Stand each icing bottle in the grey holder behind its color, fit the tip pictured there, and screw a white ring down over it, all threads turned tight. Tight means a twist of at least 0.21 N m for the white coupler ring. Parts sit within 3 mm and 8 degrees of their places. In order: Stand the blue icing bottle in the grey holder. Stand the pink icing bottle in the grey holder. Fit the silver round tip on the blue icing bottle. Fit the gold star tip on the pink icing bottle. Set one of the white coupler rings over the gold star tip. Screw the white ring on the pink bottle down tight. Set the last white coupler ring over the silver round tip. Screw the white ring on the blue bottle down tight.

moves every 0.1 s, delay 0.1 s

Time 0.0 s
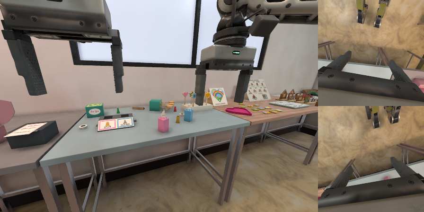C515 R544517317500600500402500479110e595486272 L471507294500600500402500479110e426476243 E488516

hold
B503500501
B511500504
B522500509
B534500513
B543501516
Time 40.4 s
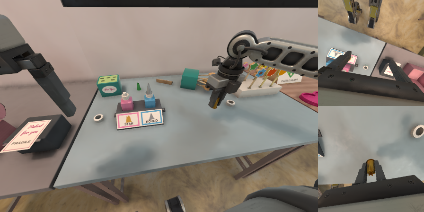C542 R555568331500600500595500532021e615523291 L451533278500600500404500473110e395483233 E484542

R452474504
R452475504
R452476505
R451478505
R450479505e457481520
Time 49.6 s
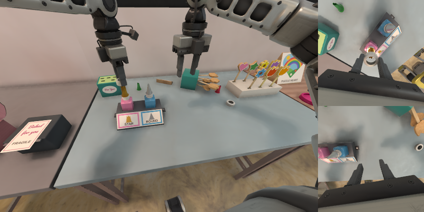C542 R530546346500600500595500532047e589510309 L469551340500600500555500416039e433492277 E484542

L499506500
L499512500
L499518500
L500521500
L500521500
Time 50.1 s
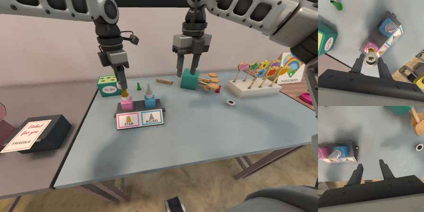C542 R530546346500600500595500532047e589510309 L468557340500600500555500417039e432494278 E484542

L500518500
L500513500
L500508500
L500506500
L500505500
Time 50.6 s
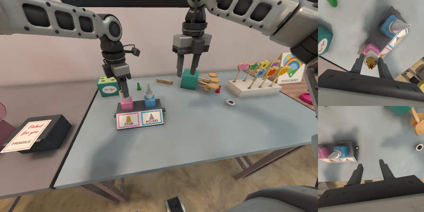C542 R530546346500600500595500532047e589510309 L469564340500600500555500416039e431497280 E484542

L500505500
hold
hold
L501500501
L501497501e504496498
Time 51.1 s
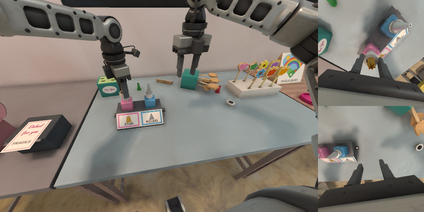C542 R530546346500600500595500532047e589510310 L468565340500600500555500416039e431497280 E484542

hold
L500499500
L500503500
L500505500
L500504500
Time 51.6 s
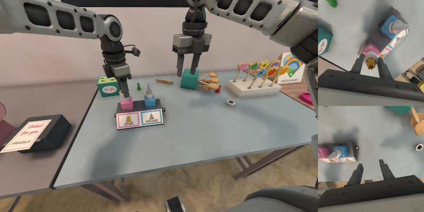C542 R530546346500600500595500532047e589510309 L469565340500600500555500416039e432496280 E484542

hold
hold
L500502499500523500500
L500502499500545500500
L499502500499553500500e494509503
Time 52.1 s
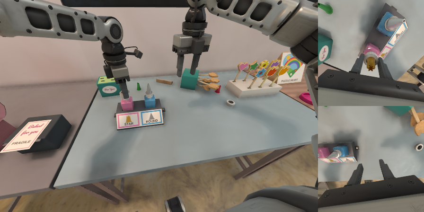C542 R530546346500600500595500532047e589510309 L469565340500600501525501403039e430498280 E484542

L499501500499554500500
L499501500500554500500
L499501500500553500500e496508502
L500501500500553500500
L500501500500553500500
